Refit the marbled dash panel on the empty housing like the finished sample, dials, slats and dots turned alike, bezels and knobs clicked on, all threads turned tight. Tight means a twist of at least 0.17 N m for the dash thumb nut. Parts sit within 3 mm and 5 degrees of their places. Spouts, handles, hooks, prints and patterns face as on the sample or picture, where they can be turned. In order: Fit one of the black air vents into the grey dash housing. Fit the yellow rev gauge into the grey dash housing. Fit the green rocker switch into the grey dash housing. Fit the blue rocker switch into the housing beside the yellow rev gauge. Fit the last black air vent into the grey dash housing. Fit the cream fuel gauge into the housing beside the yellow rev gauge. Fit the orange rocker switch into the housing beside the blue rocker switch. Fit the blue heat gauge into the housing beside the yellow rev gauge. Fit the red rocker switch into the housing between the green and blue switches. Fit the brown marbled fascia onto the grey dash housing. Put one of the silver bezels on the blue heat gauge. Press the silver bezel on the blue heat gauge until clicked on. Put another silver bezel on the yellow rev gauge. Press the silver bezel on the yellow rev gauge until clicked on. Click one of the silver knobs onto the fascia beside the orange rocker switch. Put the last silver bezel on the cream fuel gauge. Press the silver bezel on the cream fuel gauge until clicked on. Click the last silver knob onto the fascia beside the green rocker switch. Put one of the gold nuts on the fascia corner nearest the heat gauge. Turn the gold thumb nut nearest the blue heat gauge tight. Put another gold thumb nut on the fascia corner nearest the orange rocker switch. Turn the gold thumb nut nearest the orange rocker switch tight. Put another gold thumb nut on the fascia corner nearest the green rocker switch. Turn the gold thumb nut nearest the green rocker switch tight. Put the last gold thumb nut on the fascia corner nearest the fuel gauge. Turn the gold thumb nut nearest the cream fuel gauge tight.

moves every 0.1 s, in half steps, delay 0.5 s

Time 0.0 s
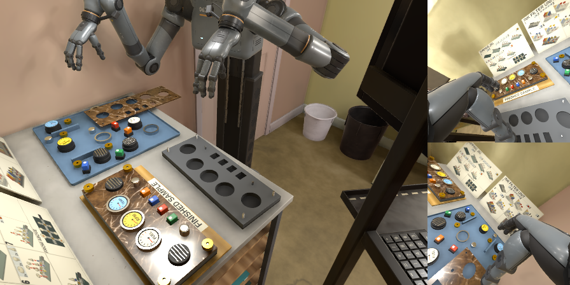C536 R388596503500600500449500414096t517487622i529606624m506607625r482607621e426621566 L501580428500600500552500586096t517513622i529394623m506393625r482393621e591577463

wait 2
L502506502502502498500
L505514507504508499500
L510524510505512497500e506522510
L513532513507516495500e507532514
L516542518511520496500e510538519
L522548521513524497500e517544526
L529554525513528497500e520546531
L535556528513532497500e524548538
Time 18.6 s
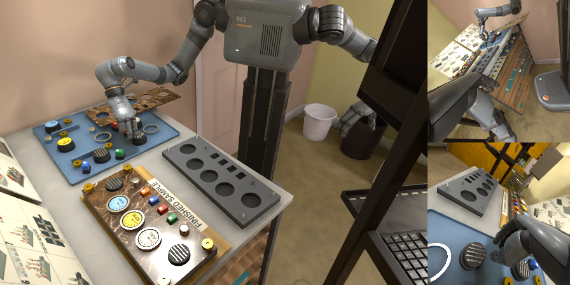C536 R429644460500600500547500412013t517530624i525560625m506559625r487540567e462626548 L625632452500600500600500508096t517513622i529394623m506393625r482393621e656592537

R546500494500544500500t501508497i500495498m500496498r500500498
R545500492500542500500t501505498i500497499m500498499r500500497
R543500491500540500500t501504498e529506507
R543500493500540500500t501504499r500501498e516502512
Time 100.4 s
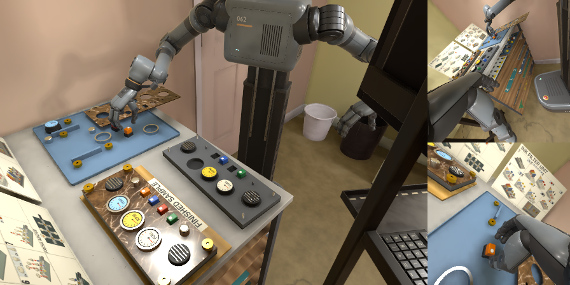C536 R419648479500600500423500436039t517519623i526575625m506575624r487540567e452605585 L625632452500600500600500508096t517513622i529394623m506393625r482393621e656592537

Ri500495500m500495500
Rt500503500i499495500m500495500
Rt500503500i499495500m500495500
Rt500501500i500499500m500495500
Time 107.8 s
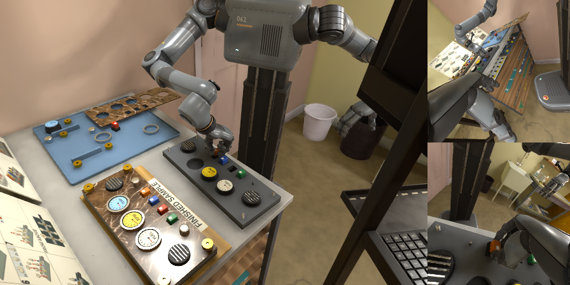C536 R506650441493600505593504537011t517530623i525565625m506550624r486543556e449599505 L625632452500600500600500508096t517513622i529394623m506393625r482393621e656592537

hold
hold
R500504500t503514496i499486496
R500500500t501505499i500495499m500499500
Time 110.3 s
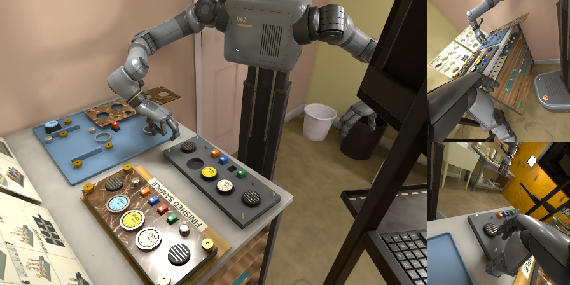C536 R456641455508600502592494461063t517507623i527587625m506586624r487540567e431591548 L625632452500600500600500508096t517513622i529394623m506393625r482393621e656592537

R378500532503558503500
R380502535503558503500
R380500533502556502500
R380500533502556502500e498480508
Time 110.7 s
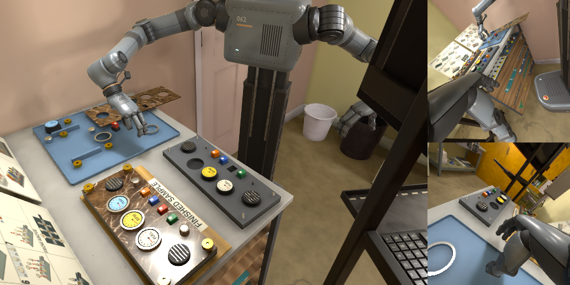C536 R430641462507600500567495426063t517507623i527586625m506586624r487540567e430584562 L625632452500600500600500508096t517513622i529394623m506393625r482393621e656592537

R378500532503556505500
R378500532503556505500
R380500531503556503500
R382502531503556503500
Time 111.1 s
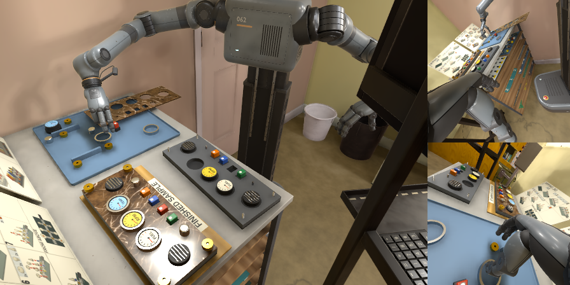C536 R403641469506600499530497405063t517507623i527586625m506586624r487540567e430578569 L625632452500600500600500508096t517513622i529394623m506393625r482393621e656592537

R385502530501554504500
R400508527501548504500
R422514520503538505500
R446520513503526503500
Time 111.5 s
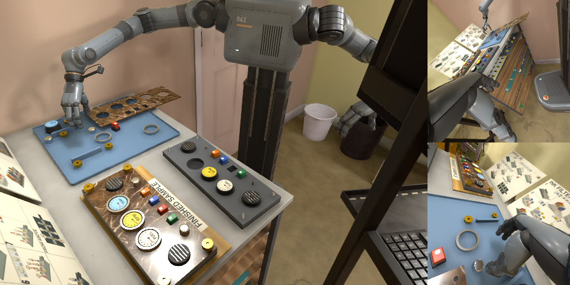C536 R377641476504600499489499401063t517507623i527586625m506586624r487540567e430576569 L625632452500600500600500508096t517513622i529394623m506393625r482393621e656592537

R464526506502516502500
R481528502502510502500
R492524500
R498514500
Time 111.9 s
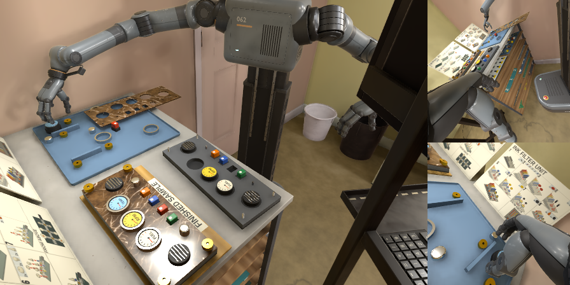C536 R352642483502600499451500413063t517507623i527586625m506586624r487540567e428578563 L625632452500600500600500508096t517513622i529394623m506393625r482393621e656592537

R500506500
hold
hold
hold
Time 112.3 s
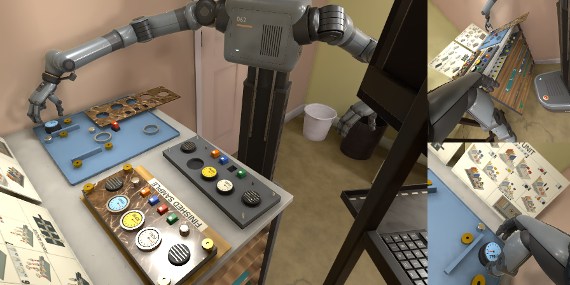C536 R343647485501600500439500421063t517507623i527586625m506586624r487540567e428582557 L625632452500600500600500508096t517513622i529394623m506393625r482393621e656592537

hold
R498508502t500504500i500497500m500497500
R497516505t500506500i500495500m500495500
R499522504i500495500
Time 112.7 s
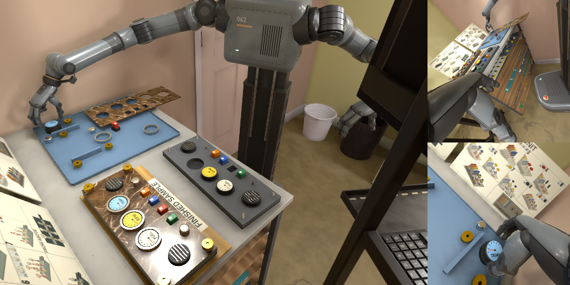C536 R343648485500600500439500421063t517507623i527586625m506586624r487540567e428583556 L625632452500600500600500508096t517513622i529394623m506393625r482393621e656592537

R500522502t500505500i500495500m500495500
R500514500t500504500i500495500m500496500
Rt500504500i500495500m500495500
R500500500t500504500i500495500m500496500
Rt500499500i500495500m500501500
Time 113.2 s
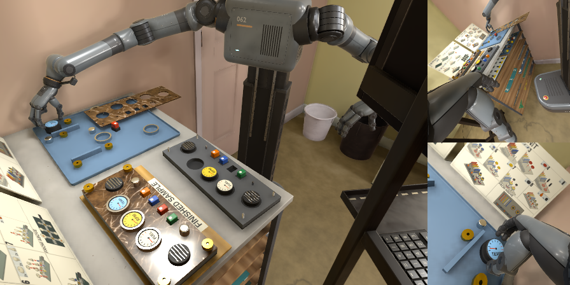C536 R342651486500600500439500421055t517511623i527583625m506582624r487540567e428584555 L625632452500600500600500508096t517513622i529394623m506393625r482393621e656592537

Rt500506500i500498500m500499500r500500499
Rt501513498i500496499m500495499r500500497
Rt502520497i499493499m500492498
Ri499492499r500500497
